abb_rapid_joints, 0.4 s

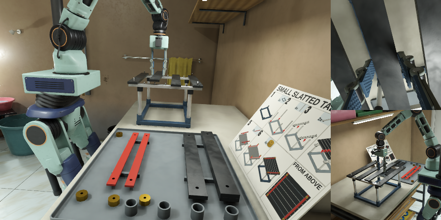R joints 14 28 57 112 -29 56 -32, 397 231 251, 0 0 -100, 100 -1 0, 46. Torso joints 418. Base. Camera 474 -890 362, -2 96 -28, 100 4 5
MoveAbsJ [13.9,27.8,57.4,111.8,-28.7,56.0,-32.0], vmax, fine, tool0;
g_MoveTo 46.1;
Set_torso [418.4];
Set_base [0.0,0.0,0.0];

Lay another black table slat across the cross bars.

MoveAbsJ [12.7,29.0,56.0,112.6,-30.1,54.2,-30.9], vmax, fine, tool0;
g_MoveTo 35.4;
Set_base [0.0,-0.2,0.0];
